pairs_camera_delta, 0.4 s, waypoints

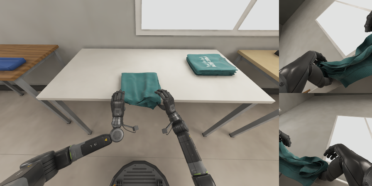R 107 23 613, -56 -46 68, 1 -83 -56, 57, tips 15 8 125, 21 79 125, 4 80 125, -13 80 122, -28 82 109. L -104 25 617, 1 -56 83, 0 83 56, 51, tips 15 -14 124, 21 -79 125, 4 -80 125, -13 -80 122, -28 -81 109. Base. Head 0 42. Camera 1309, 0 -67 -75

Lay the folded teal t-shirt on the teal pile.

R: position x=-2 y=-4 z=-3 grip=-7 thumb thumb_x=+0 thumb_y=+7 thumb_z=+0 index index_x=+0 index_y=+1 index_z=+0 middle middle_x=+0 middle_y=-1 middle_z=+0 ring ring_x=+0 ring_y=+0 ring_z=+0 little little_x=+0 little_y=-1 little_z=+0 | L: position x=+0 y=-6 z=-3 grip=-1 thumb thumb_x=+0 thumb_y=-1 thumb_z=+0 index index_x=+0 index_y=+0 index_z=+0 middle middle_x=+0 middle_y=+1 middle_z=+0 ring ring_x=+0 ring_y=-1 ring_z=+0 little little_x=+0 little_y=-1 little_z=+0 | base forward=+0 left=+0 turn_left=+0.0
